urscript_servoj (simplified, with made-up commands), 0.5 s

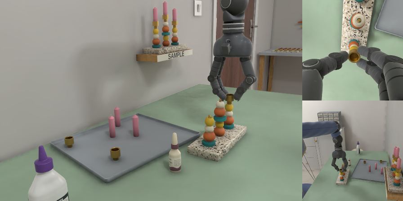R joints 131 65 -131 128 -78 12 158, 565 -419 136, -1 0 -100, 99 -17 -1, 17, tips 0 -20 177, 15 19 178, -15 20 178. Torso joints 474. Base. Camera 461 391 343, 40 -87 -27, -91 -41 -4
servoj([2.2951, 1.1333, -2.2840, 2.2356, -1.3661, 0.2035, 2.7572])
rq_move(227)
set_thumb([0.000, -0.020, 0.177])
set_index([0.015, 0.019, 0.178])
set_middle([-0.015, 0.020, 0.178])
set_torso([0.474])
set_base([0.000, 0.000, 0.0000])

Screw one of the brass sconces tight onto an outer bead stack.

servoj([2.3037, 1.1270, -2.2972, 2.2286, -1.3621, 0.2091, 2.2652])
rq_move(205)
set_thumb([0.000, -0.029, 0.177])
set_index([0.015, 0.027, 0.178])
set_middle([-0.015, 0.027, 0.178])
set_base([0.000, 0.000, 0.0002])
